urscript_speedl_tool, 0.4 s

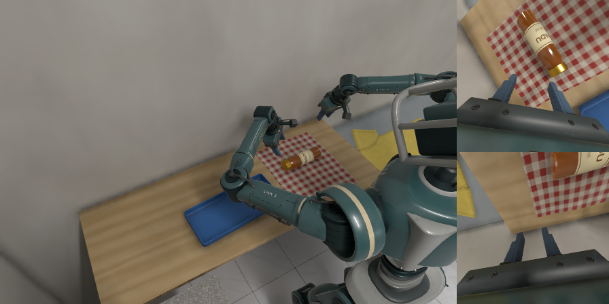R 391 864 1010, -16 94 30, -89 -1 -46, 36. L 200 911 886, 38 91 17, -29 29 -91, 64. Base. Camera 998, 0 73 68, 100 1 0

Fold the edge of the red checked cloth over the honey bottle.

speedl(in_tool([-0.013, 0.029, 0.073, 0.01, -0.01, 0.00]), a=5) # right
rq_move(172) # right
speedl(in_tool([-0.058, -0.005, 0.004, -0.17, -0.34, 0.57]), a=5) # left
rq_move(130) # left
set_base([0.000, 0.000, 0.000])
